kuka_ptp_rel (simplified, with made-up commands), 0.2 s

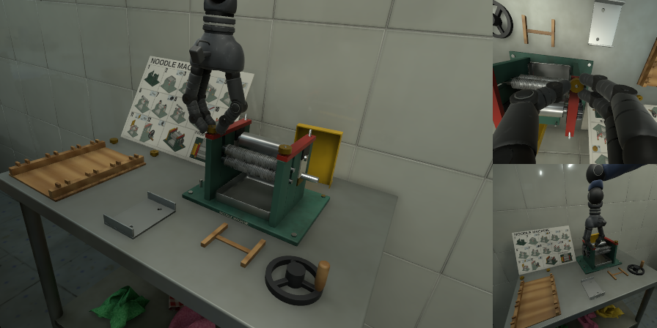R joints 85 59 -104 106 -73 -8 72, 677 -414 998, 0 1 -100, 44 90 1, 12, tips 0 -18 176, 15 17 178, -15 17 178. Torso joints 921. Camera 60 -483 1193, 91 -1 -42, 3 -100 8

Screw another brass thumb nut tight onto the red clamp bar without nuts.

PTP_REL {A1 -1.04, A2 0.22, A3 1.43, A4 0.16, A5 -0.52, A6 -0.39, A7 12.21}
GRIP(0.4)
